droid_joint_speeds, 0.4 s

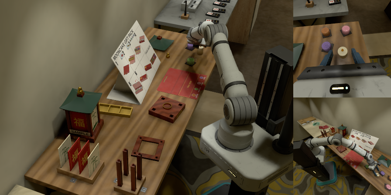R joints 114 65 60 -63 26 -98, -369 -730 77, -62 -40 -68, -56 83 1, 60. Torso joints 513. Base. Camera 1015 733 1242, -44 -65 -62, -83 56 1

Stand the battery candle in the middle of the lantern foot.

[0.03, 0.28, -0.29, 0.00, -0.01, -0.03, 0.45, 0.000, 0.000, 0.000, 0.000]
